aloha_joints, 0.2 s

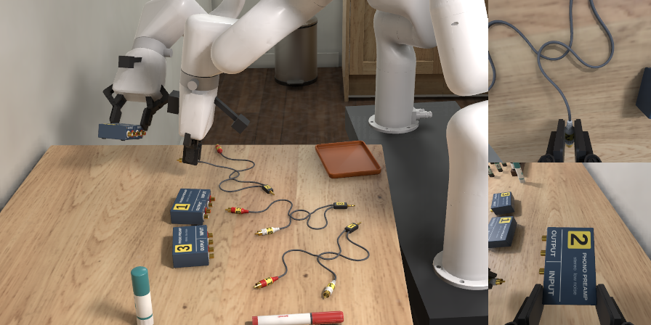R joints 41 35 -33 95 83 56 -110, 680 -45 110, 23 73 -65, 96 -28 3, 59. L joints 64 24 -35 111 16 41 -173, 551 37 64, 16 -4 -99, 25 97 0, 10. Camera 456 1450 718, -1 -90 -44, -100 3 -4
[1.111, 0.418, -0.606, 1.939, 0.283, 0.709, -3.028, 0.12, 0.712, 0.619, -0.574, 1.662, 1.452, 0.982, -1.925, 0.67]

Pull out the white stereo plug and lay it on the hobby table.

[1.026, 0.445, -0.512, 1.943, 0.260, 0.661, -3.012, 0.00, 0.710, 0.618, -0.573, 1.663, 1.454, 0.984, -1.927, 0.54]
